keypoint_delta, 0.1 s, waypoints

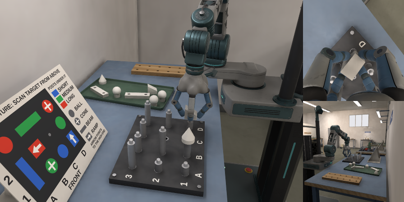R 142 484 810, 0 100 1, -19 1 -98, 28, tips 0 -23 157, 29 0 157, 0 24 157, -28 0 157. Base. Camera 571, 0 47 88, 100 0 0

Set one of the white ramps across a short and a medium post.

R500503501497499486503500515t500512495i480499491m498482492r518499493 B500500500
